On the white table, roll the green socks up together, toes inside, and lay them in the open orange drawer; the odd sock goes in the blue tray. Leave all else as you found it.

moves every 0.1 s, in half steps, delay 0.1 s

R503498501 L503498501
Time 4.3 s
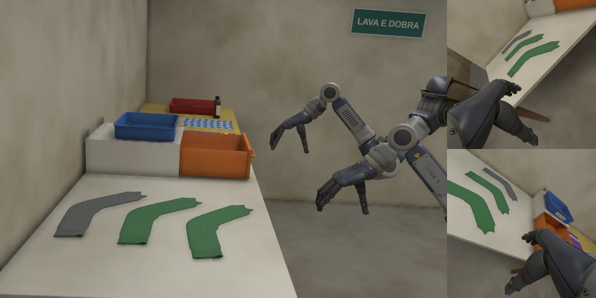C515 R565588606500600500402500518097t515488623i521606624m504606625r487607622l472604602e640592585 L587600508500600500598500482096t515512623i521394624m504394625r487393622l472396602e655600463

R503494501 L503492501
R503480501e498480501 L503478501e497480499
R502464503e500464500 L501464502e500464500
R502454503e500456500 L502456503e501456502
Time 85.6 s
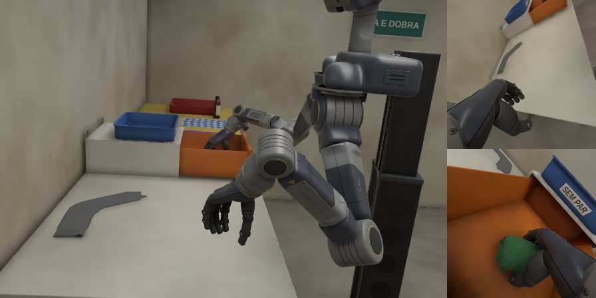C515 R501630695500600500407500464076t516500624i521594625m504587625r487589622l472590609e576584652 L513596453500600500562500421046t515484624i521423625m504423625r488422621l472420609e578596450

Rt500498500i500502500
hold
hold
R499498498
R496498497
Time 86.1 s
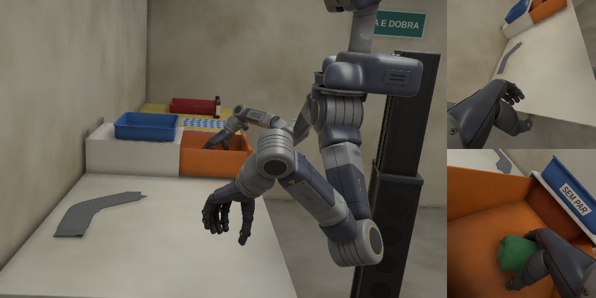C515 R501630695500600500407500464093t515493624i521601625m504600625r487601621l472599605e576584652 L513596453500600500562500421046t515484624i521423625m504423625r488422621l472420609e578596450

R496496497
R496496497
R496498497
R498498497
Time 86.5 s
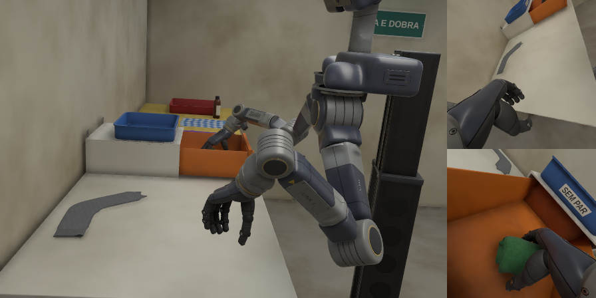C515 R500630695500600500407500464093t515493624i521601625m504601625r487601621l472599605e575583652 L513596453500600500562500421046t515484624i521423625m504423625r488422621l472420609e578596450

R498496497
R496496497
R496498497
R496498497
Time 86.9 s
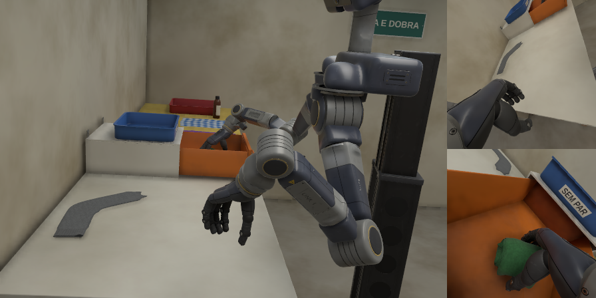C515 R499629694500600500407500464093t515493624i521601625m504601625r487601621l472599605e575583652 L513596453500600500562500421046t515484624i521423625m504423625r488422621l472420609e578596450

R498498497
R498496497
R498496497
R496496497
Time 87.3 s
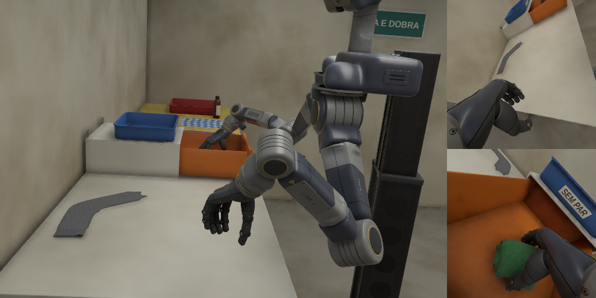C515 R498629694500600500407500464093t515493624i521601625m504601625r487601621l472599605e574583652 L513596453500600500562500421046t515484624i521423625m504423625r488422621l472420609e578596450

R496496497
R496498497
R496496497
R499492498
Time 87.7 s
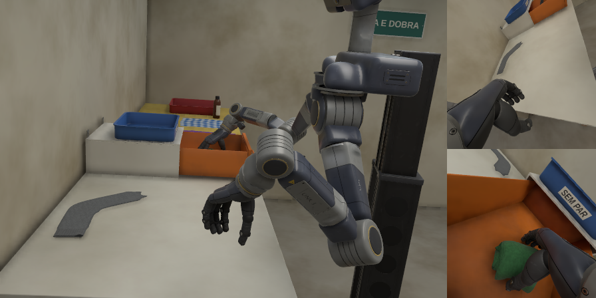C515 R497629693500600500407500464093t515493624i521601625m504601625r487601621l472599605e574583652 L513596453500600500562500421046t515484624i521423625m504423625r488422621l472420609e578596450

R499484498
R499468498
R499454498
R502444499
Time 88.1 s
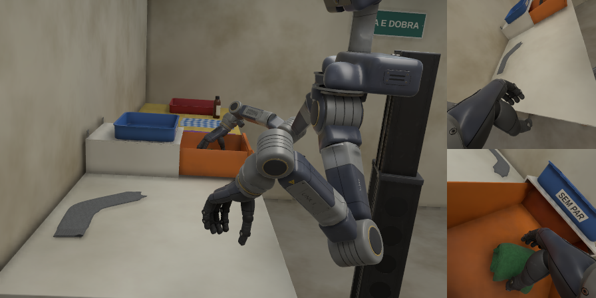C515 R496625693500600500407500464093t515493624i521601625m504601625r487601621l472599605e573582653 L513596453500600500562500421046t515484624i521423625m504423625r488422621l472420609e578596450

R503438498e506482515
R503424494
R502412487
R503398480
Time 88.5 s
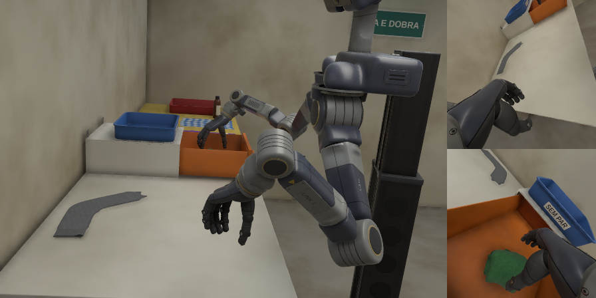C515 R496612693500600500407500464093t515493624i521601625m504601625r487601621l472599605e574579656 L513596453500600500562500421046t515484624i521423625m504423625r488422621l472420609e578596450

R503388477
R503388477
R503396477
R502420483e494464517
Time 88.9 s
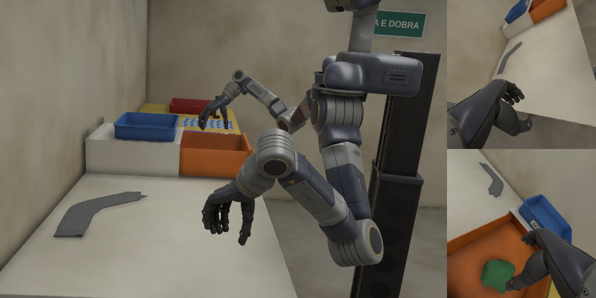C515 R497588688500600500407500464093t515493624i521601625m504601625r487601621l472599605e573572659 L513596453500600500562500421046t515484624i521423625m504423625r488422621l472420609e578596450

R500450488
R503476496
hold
R502498499
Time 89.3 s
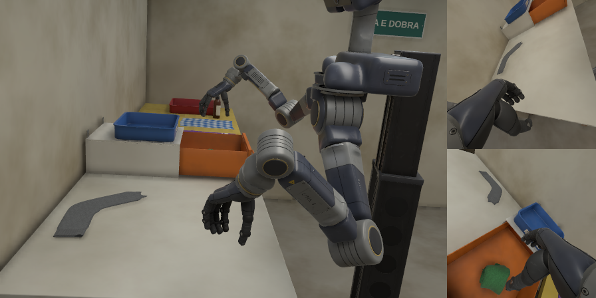C515 R497576686500600500407500464093t515493624i521601625m504601625r487601621l472599605e571567662 L513596453500600500562500421046t515484624i521423625m504423625r488422621l472420609e578596450

hold
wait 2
B500500502
B500498509
B501496521
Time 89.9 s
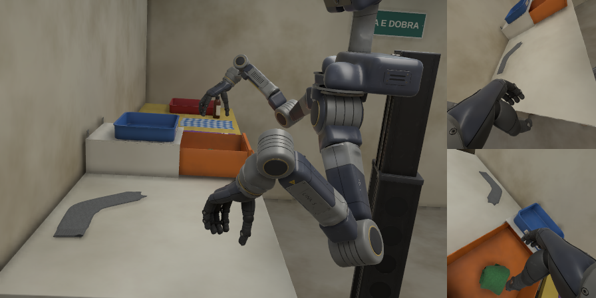C515 R495576685500600500407500463093t515493624i521601625m504601625r487601621l472599605e570567662 L514596452500600500562500422046t515484624i521423625m504423625r488422621l472420609e579596450

B502493533
B502492543
B502490551
B503488559
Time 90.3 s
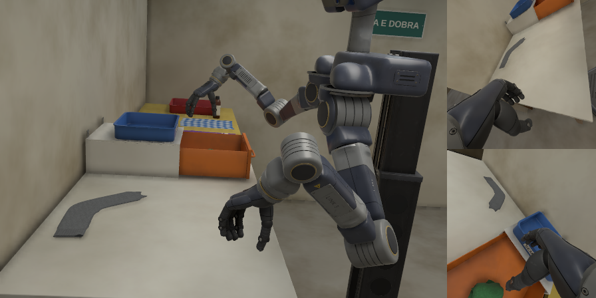C515 R478576674500600500412500452093t515493624i521601625m504601625r487601621l472599605e555567661 L525596446500600500572500430046t515484624i521423625m504423625r488422621l472420609e590596451

B503487567
B503486572
B504486575
B504485577
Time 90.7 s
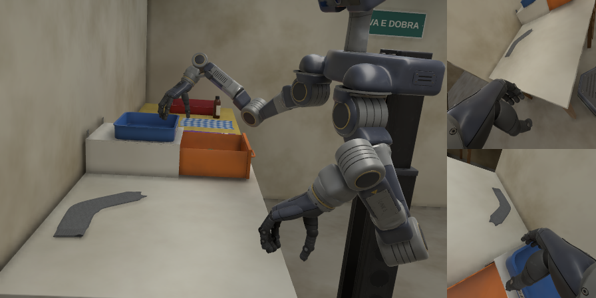C515 R455576654500600500423500436093t515493624i521601625m504601625r487601621l472599605e537567656 L544596439500600500583500445046t515484624i521423625m504423625r488422621l472420609e604596455

B504485577
B503485575
B503486572
B503487567
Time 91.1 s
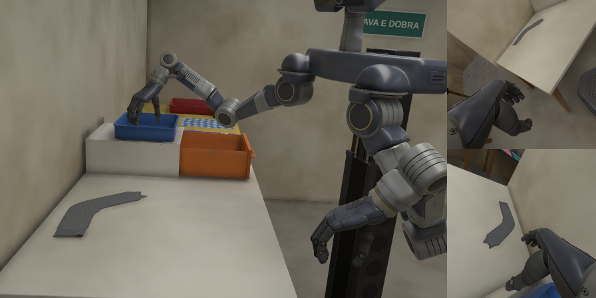C515 R432576624500600500440500420093t515493624i521601625m504601625r487601621l472599605e511567645 L569596435500600500594500466046t515484624i521423625m504423625r488422621l472420609e624596465

B503489560
B503490551
B502492542
B501494532
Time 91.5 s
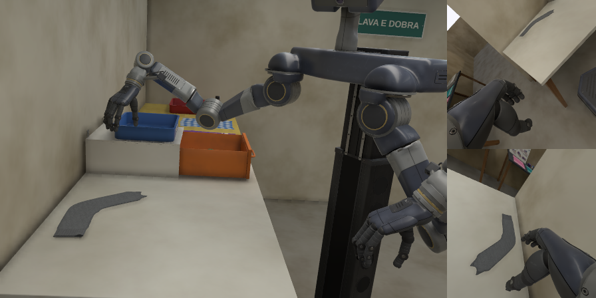C515 R420576598500600500455500411093t515493624i521601625m504601625r487601621l472599605e493567632 L588596436500600500598500482046t515484624i521423625m504423625r488422621l472420609e637596476

B501496521
B501498509
hold
hold
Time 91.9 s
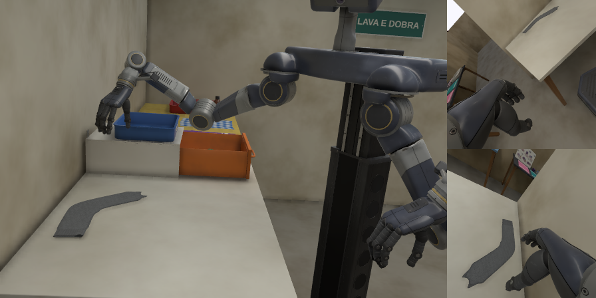C515 R417576590500600500459500409093t515493624i521601625m504601625r487601621l472599605e487567626 L593596437500600500599500488046t515484624i521423625m504423625r488422621l472420609e642596480

hold
hold
R498508497500510500500t500508500i500492500m500493500r500493500l500494503
R492520491500520500500t500513500i500487500m500487500r500487500l500489504
R487538480500538500500t500512500i500488500m500487500r500487500l500489503
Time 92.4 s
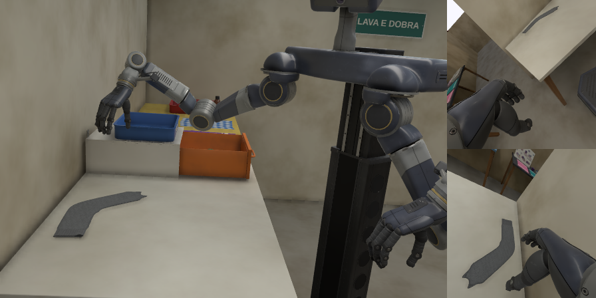C515 R417577590500600500457500410090t515495624i521598625m504599625r487599621l472598606e488567626 L593596437500600500599500488046t515484624i521423625m504423625r488422621l472420609e641596480

R480552472500554500500t500511500i500488500m500488500r500487500l500488501
R477562467500562500500t500512500i500487500m500488500r500488500l500492499
R476564465501564502500t500512500i500488500m500488500r500489500
R474564466501566502500t500503500i500499500m499500500r500496500
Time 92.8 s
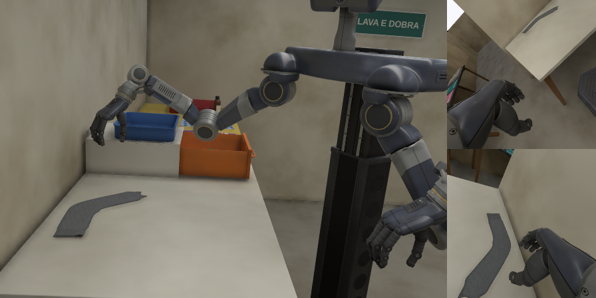C515 R413588585501600500427501431057t515510625i521581625m504582625r487582621l473580610e492577622 L593596437500600500599500488046t515484624i521423625m504423625r488422621l472420609e641596480

R474564466501568502500t500508499i500497500m500499500r500497500l500498500
R474566466498568501500t500503500m500497500
R476566465498566501500t500504500i500495500m500496500e502518458
R474566466501566502500t500500501i500499500e492506454
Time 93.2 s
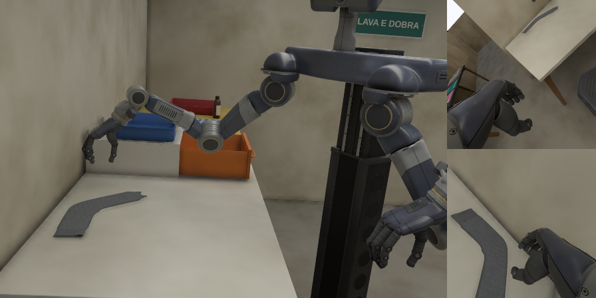C515 R407602577501600500403500475042t515520624i521575625m504578625r487576621l473578609e495585614 L593596437500600500599500488046t515484624i521423625m504423625r488422621l472420609e641596480

R474566466501566502500m500499500e484498447
R474564466500566500500t500499500
R476558470500560500500
R484542479501544502500
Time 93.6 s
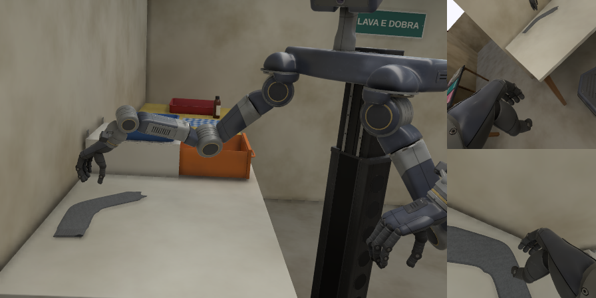C515 R401617569500600500403501525041t515519625i521574625m504575625r487575621l473577609e492585603 L593596437500600500599500488046t515484624i521423625m504423625r488422621l472420609e641596480

R491524489501528502500
R497510495500514500500
hold
hold
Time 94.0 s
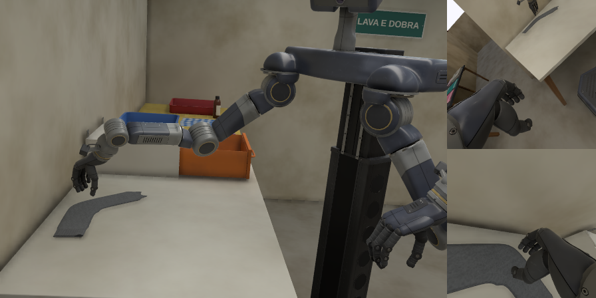C515 R398624566500600500412500547041t515519625i521574625m504574625r487575621l473577609e489582595 L593596436500600500599500488046t515484624i521423625m504423625r488422621l472420609e641596480

hold
hold
R502508503
R501518506
R502528508
